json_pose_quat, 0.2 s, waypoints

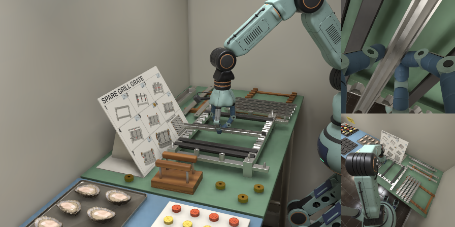R 448 194 95, 1 4 -100, -28 -96 -5, 14, tips 0 -25 147, 9 8 143, -4 8 144. Base. Camera 424 1450 664, 15 -91 -38, -99 -15 -4
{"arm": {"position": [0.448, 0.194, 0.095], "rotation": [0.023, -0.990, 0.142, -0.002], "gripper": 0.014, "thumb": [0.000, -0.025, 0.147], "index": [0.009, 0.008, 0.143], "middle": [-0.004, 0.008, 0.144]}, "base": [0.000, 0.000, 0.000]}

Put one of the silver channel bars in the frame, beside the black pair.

{"arm": {"position": [0.451, 0.204, 0.081], "rotation": [0.026, -0.989, 0.143, -0.003], "gripper": 0.000, "thumb": [0.000, -0.010, 0.140], "index": [0.003, 0.002, 0.139], "middle": [0.003, -0.005, 0.137]}}
